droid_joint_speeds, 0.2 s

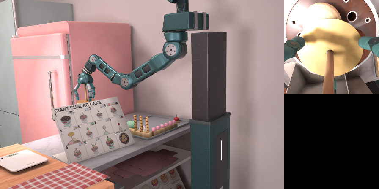R joints -9 54 72 18 -89 157, 660 127 255, 1 -1 -100, -79 -61 0, 98, tips 0 -57 153, 49 28 153, -50 29 153. Torso joints 751. Base. Camera -756 1314 563, 62 -76 -16, -78 -63 -4

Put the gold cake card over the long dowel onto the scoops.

[0.00, 0.05, -0.01, 0.00, -0.04, 0.01, 0.13, 0.000, -0.038, -0.002, 0.034, 0.020, -0.002, -0.039, 0.018, -0.003, 0.000, 0.000, 0.000, 0.00]
